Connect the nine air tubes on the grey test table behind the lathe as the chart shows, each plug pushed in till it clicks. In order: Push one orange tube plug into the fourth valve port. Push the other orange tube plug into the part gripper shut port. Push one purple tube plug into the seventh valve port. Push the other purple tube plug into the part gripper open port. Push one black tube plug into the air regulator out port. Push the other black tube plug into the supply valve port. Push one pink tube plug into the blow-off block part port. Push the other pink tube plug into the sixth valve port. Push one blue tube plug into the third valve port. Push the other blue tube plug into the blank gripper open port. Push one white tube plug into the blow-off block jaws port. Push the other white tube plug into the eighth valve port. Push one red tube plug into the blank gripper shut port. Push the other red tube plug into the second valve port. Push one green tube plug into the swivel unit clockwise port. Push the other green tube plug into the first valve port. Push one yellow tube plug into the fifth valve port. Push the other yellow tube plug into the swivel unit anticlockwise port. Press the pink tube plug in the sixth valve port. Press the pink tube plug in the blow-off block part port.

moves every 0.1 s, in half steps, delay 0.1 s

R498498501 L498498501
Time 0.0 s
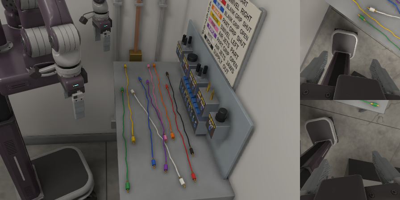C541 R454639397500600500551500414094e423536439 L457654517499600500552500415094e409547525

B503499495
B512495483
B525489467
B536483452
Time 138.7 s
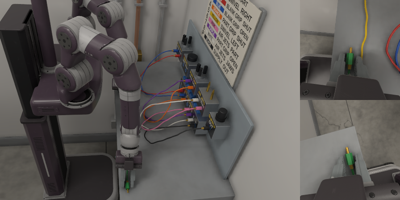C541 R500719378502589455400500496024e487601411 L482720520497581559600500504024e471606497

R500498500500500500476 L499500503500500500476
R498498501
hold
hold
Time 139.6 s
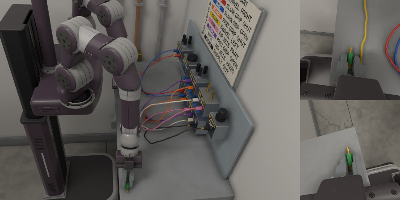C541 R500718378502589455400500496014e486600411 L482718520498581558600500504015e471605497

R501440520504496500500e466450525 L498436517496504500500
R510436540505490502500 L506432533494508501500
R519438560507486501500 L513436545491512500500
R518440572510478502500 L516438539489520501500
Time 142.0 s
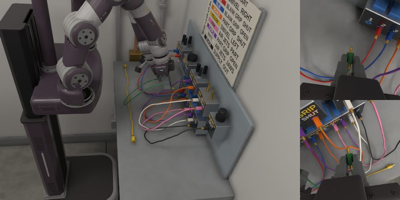C541 R538670474534594495485500401014e477566452 L534700522542590515533500406015e476586520

R541490580501466486500 L557522492504530482500
R537506560501474488500 L556532495504524482500
R532518539502480490500 L554540499503518485500
R523522517 L539534502502510490500
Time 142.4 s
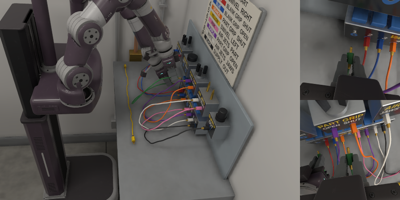C541 R546670488542591503507500400014e480569458 L546706521553584508515500401015e475599522

R514516506501494497500 L522522499
R504508500 L508510498
L502502499499500498500
hold
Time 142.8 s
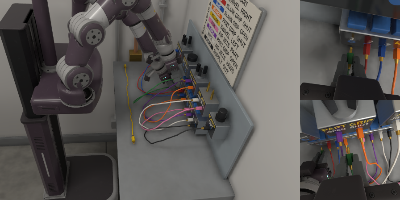C541 R549673490543590505511500401014e484572460 L551711521556583507512500401015e476608523

hold
hold
hold
L498498496
R496500497
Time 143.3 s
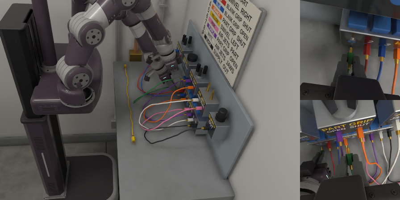C541 R549673490543590505511500401014e484572460 L551711521556582506511500401015e476608523

hold
hold
hold
L500496500
L503494501
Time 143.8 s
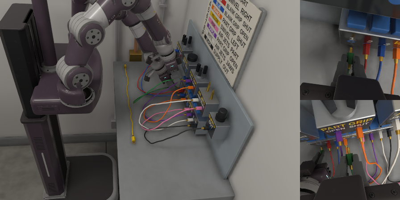C541 R548673490543590505511500401014e484572460 L551711521556582506511500401015e476608523

L504494503
L504496503
L506496503
L508496502
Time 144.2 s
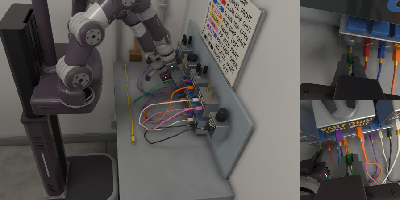C541 R549673490543590505511500401014e484572460 L552710521556582506511500401015e477608523

L510496502
L509498500
L510496502
L510496502
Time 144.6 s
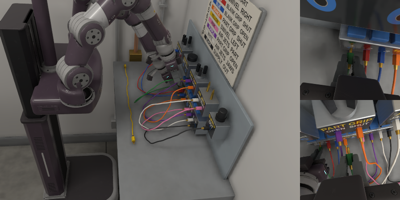C541 R549673490543590505511500401014e484572460 L554710522556583506512500401015e479608523

L512496501
R500498500 L514496501
L517496502
L517496502
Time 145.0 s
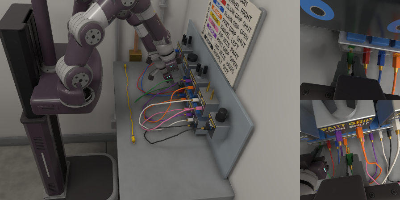C541 R548673490543590505511500401014e484572460 L556710522555583506511500401015e481607523

L520496503
L524494503
L527494504
L524494503
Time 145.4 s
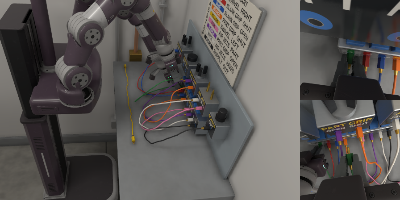C541 R548673490543590505511500401014e484572460 L557710522555584506511500401015e483607523

L502496499501500497500
hold
L502498499
hold
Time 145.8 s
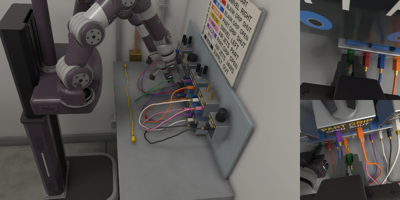C541 R549673490543590505511500401014e484572460 L557710522555583506511500401015e483607523

hold
hold
hold
hold
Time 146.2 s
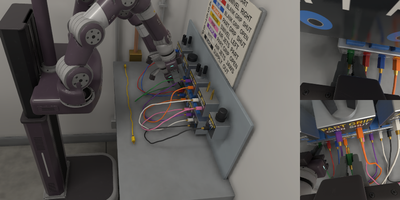C541 R549673490543590505511500401014e484572460 L557710522555583506511500401015e483607523

hold
L500494500500500496510
L498494501500500496506
L494492501
L488486499500500500503
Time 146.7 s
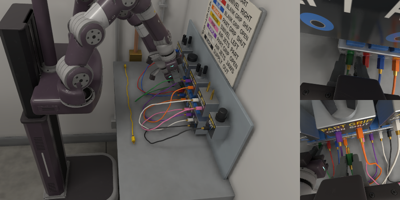C541 R549673490543590505511500401014e484572460 L558709522556582506511499401021e481608524

L479468500
L469450501
L459430504501498502500
L450414509500496504500
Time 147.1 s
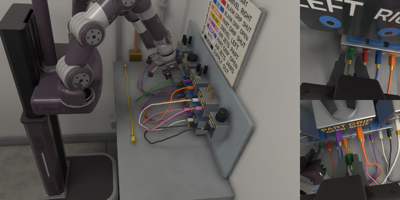C541 R549673490543590505511500401014e484572460 L554703523557582506511499401024e477602524

L447404510499494507500
R496498500 L446402513499494507500
R482500509 L449408518499492507500
R474502523 L451414526499492507500
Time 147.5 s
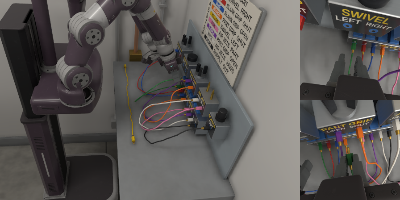C541 R548673490543590505511500401014e484572460 L544684525554584507514499401024e469582525

R488504554 L455434547498492510500
R509506577 L463458567498490510500
R515510578 L477484576500490509500
R507508564 L486498571499492507500
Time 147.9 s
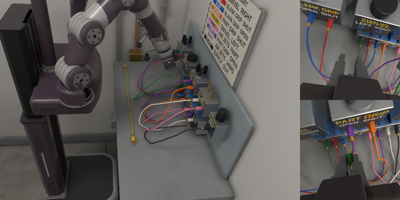C541 R546674499543590504510500401014e484575466 L535670534549587509520499402024e464565529

R498506556 L488500566499492507500
R497502545502502499500 L487500557501492506500
R502502529 L490500544500494504500
R506504515 L492498536500496504500e504502516
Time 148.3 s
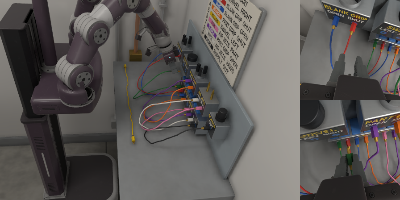C541 R548676512543590504510500400014e485579473 L533670547545589511525499403024e466562534

R507504512 L496494534500496504500e496504514
R506504511 L491496534500496504500
R507500512 L493490538
R508504511 L493496538499498503500
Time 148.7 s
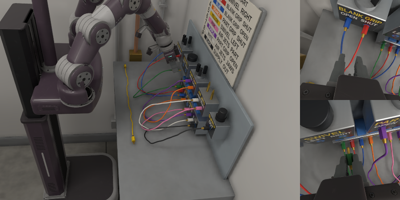C541 R549677515543590504509500400014e486581475 L532670555542590512528500404024e467562537

R514504509 L493498538499496503500
R514504501 L494498531499496503500
hold
hold
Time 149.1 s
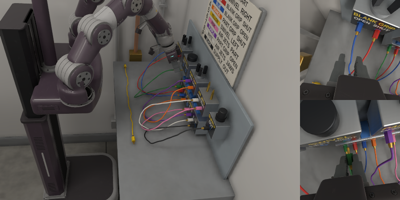C541 R552678518543590504510500400014e488584477 L531670562540591512530499405024e467563540

hold
hold
hold
hold
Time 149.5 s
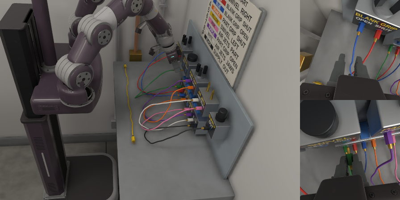C541 R552678517543590504510500400014e488584477 L531670562540591513531500405024e467563541

R499498498499498498500
R504498498500496500500
R506498499500494500500
R508498498
R510498497
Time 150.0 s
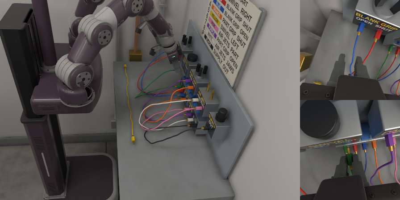C541 R553678518543590505512500401014e489584477 L531670563540591513531500405024e467563541

R511498499500498500500
R509498500
R509498500
R509498500
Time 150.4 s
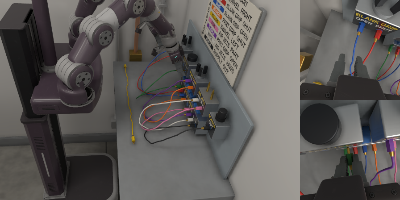C541 R555678518543590505514500401014e490585477 L531670563540591513531500405024e467563541

R511498499502500499500
R513498500
R516496500
R514496501
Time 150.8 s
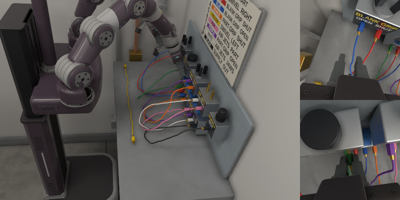C541 R557678518543590506514500401014e492586477 L530670562540591513531500405024e467563541

R517496502
R522496502
R524496503
R523496501
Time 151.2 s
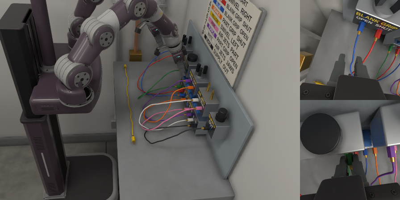C541 R558678518542591505514500401014e493587477 L530670562540591513531500405024e467563541

R526496502
R531496504
R504498500501500497500
hold
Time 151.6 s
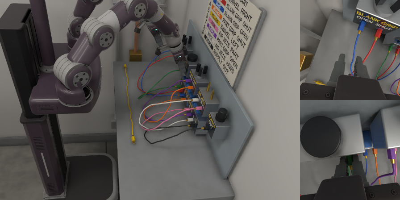C541 R559678518540591505514499401014e494588477 L529669562540591513531500405024e467563541

hold
hold
hold
hold
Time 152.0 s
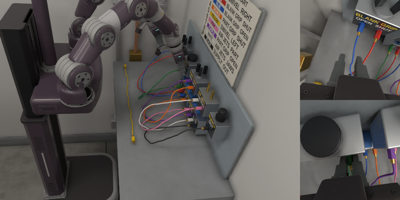C541 R559678518541591505513500401014e493587477 L530670562540591513531500405024e467563541

R504496498502500495510 L496504500499494503500
R499496498502500495506 L488510502499488503500
R495494496 L477518503498480505500
R491486496 L465522507496472509500
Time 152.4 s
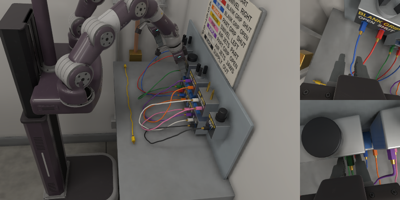C541 R559678518543590506513500401024e492587477 L530671563538591514535500406024e467563541

R482468492500504500504 L458526511496464509500
R474454485499508503500 L456528510496460509500
R468458470498518505500 L455530508497460506500
R462474455498526508500 L457530509497460506500
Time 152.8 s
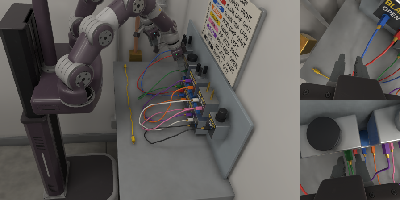C541 R556673517543590504511500401024e489583475 L522677565528594519555500417024e469564541

R458500439498534508500 L456532510496460505500
R455520429497538506500 L455532508497460504500
R453530425497540506500 L455532508499460503500
R452532423498540505500 L455532508501460502500
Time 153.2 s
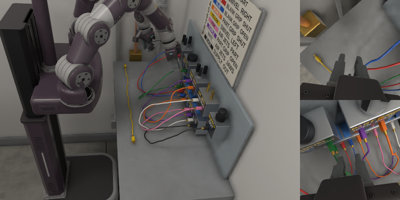C541 R548672506538592494489499401024e485578471 L513684568519595523577500436024e470568542

R451534422497542504500 L452532508500460500500
R451534422499542503500 L452530508502460499500e499522503
R450532424498540501500e498500492 L452530508502460499500e496524502
R451530426497540499500 L454530507504460498500
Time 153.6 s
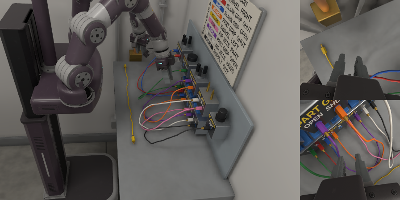C541 R539679490533593483460497408024e484576468 L504691570511595528592501460024e470573543

R450530424497540499500 L455530508506460499500
R449532425497540499500 L454530507506462499500
R450532427496540497500 L453528505508462498500
R450530427494540497500 L455528506509462500500
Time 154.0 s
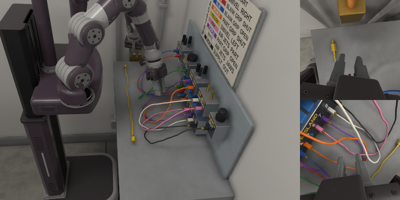C541 R529686475527592474436497423024e483576466 L494698572503594533599501488024e468579543

R451530429493540495500 L457530505512462501500
R453530430492540493500 L461530503512462501500
R452530431490538494500 L470534503512468501500
R452528432490538494500 L478536501512474501500
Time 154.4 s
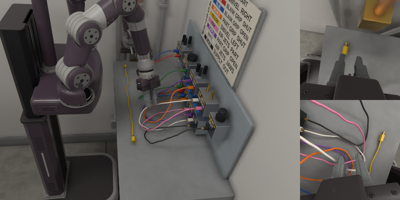C541 R519693461522590463417497445024e484579464 L486705573493592539599501515024e467586542

R454526436487536493500 L486532499507484501500
R454526436485536492500 L495522498504492500500
R454526439483536493500 L499512498
R458528443483536493500
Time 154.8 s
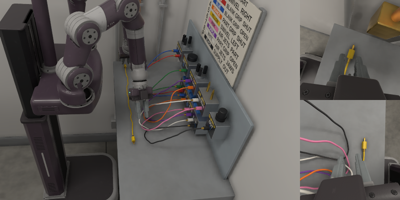C541 R510699447515585450405498469024e486584464 L483711574487589543596500529024e470594541

R467534454483530493500 L499498498500500500500
R474538469484524495500
R484534483489514497500
R492526493495508498500
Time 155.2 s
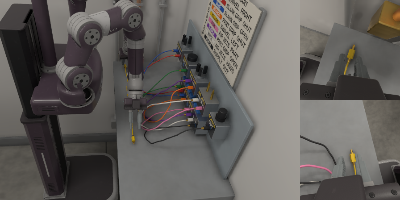C541 R503706438506578438400500491024e489594466 L483712573487589543596500529024e471594541

R496512497497502499500
hold
hold
hold
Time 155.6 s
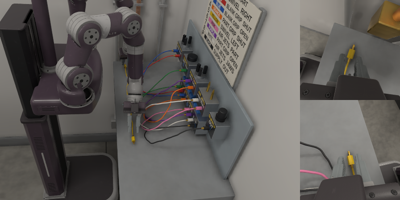C541 R502710437504576435400500494024e489599466 L483712573487589543596500529024e471594541

R499508498502500499500 L497506504
R500518496 L498514508500502500500
R500528496504500500500 L498524513
R500532496 L497530511500502500500
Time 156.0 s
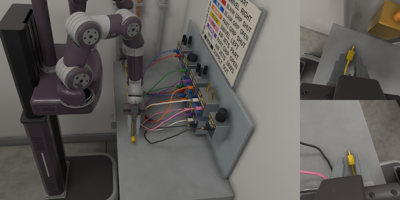C541 R503712436504576436400501494024e488601466 L483714575487589543596501528024e471596542

R498530496 L498528508
R499524498 L496522502
R498516501502500499500 L497514499
R497508499 L499506498501502497500
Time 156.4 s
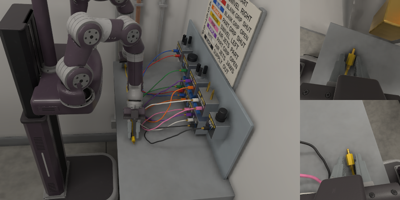C541 R503718436504577437400500494024e489606465 L482720576487589543596501528024e472601544

L499502498
R499500498
hold
R499500498500500500476 L499498498500500500477
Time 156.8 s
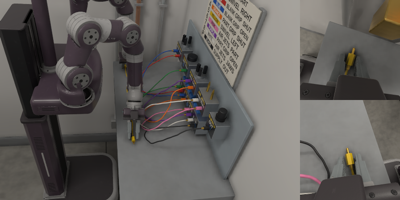C541 R503719436504578437400501494024e488607464 L482721576488589544596500527024e472602544

Re494500492
hold
hold
hold
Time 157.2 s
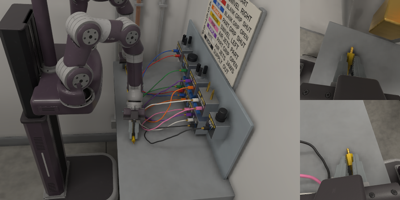C541 R503719436504578437400501494015e488607464 L482720576488589544596500527015e472602544

hold
R497486499503500501500 L497486499
R497470499505498502500 L497470499497502499500
R497448499509496500500 L495444496495504498500
R499434498513494500500 L495426491493506499500
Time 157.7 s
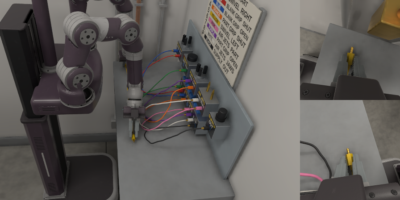C541 R503715436504579439400500493015e487604463 L482717576489590543597500526015e471600544

R503426501519490501500 L501420486488512499500
R506428503522486504500 L507424480484518500500
R509434509523480506500 L512434476482524500500
R509442513526476506500 L514442475482528500500
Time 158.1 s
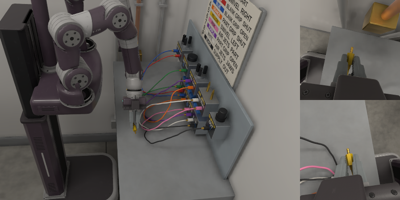C541 R503700437509587452401501484015e479588454 L483701573495593535599500516015e464584542

R508446519528474505500 L513448473482530500500
R508448519528474505500 L514448472480530501500
R509454520526474506500 L518452470480530501500
R514462522524472507500 L526460468483532502500
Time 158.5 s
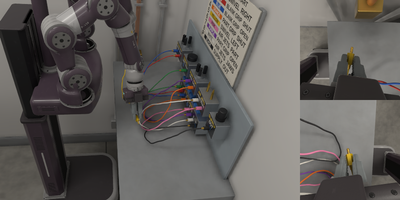C541 R505689440512595472406502466014e470575445 L486689567501597523600501495015e462571542

R521474527519470506500e515468494 L540472465486536503500e508480502
R528486531514470506500 L554480462488536502500
R531496533513468507500e522492502 L564484459489538501500e533492494
R532502535510468506500e532500508 L568488457492538502500e525494496
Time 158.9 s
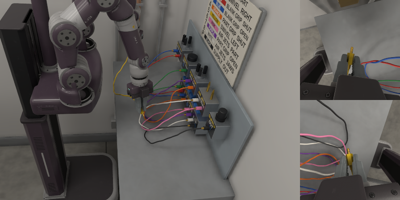C541 R509685446512598487415503447014e471567444 L495683560504599514596501470015e463565541

R533500537508466502500 L569490456494540501500
R531502538504466500500 L571490455496540500500
R531500538503466496500 L571488455499540498500
R529500537502466495500 L569486454501540497500
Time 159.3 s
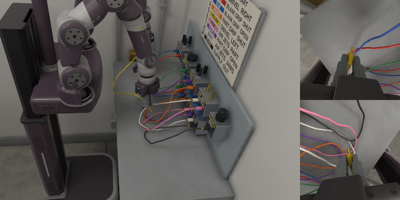C541 R517685454512599494430504428014e477568446 L510681552506599509583501445015e470565538

R529498537504468491500 L567486455503540496500
R529498537503468489500 L567486455503538494500
R529498537503468485500 L567488455506538490500
R528496535504468482500 L565486456506536490500
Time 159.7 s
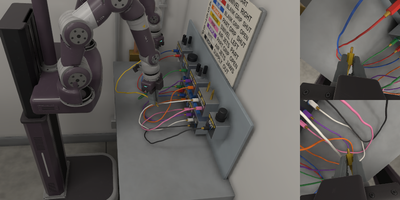C541 R523685462519598499450509414014e480569449 L524679543511599510565500424015e474567533

R525496534507470478500 L560486459507536487500
R522496533510472476500 L556486461508534485500
R520498533511472474500 L552488461507532483500
R520498528511474474500 L548488463506530486500
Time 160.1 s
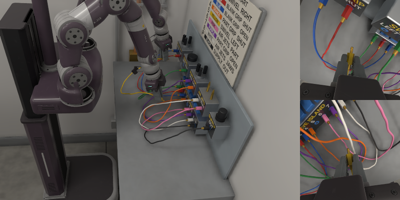C541 R529685469533594509471519406014e478571449 L537676535522597511544500410015e477568529

R522504524510480476500 L538492473506524486500
R523512522508484482500 L526496481505518488500
R524516519508488485500 L520500487503514489500
R537528523508488482500e508552498 L519504492502514487500e503504496
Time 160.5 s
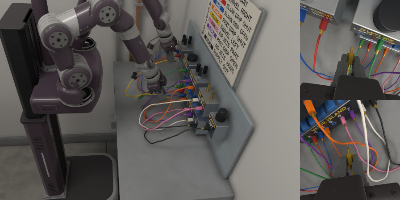C541 R534687475545587520489528405014e471580446 L544675529533594510530500404015e478570526

R555548530513488477500e537566510 L516508496503514485500e507506501
R565562533513488477500e565570520 L513512500503514485500e507508501
R566564535514490479500e571572523 L513514500504512486500e504504503
R559558530509494484500 L508514498502508490500
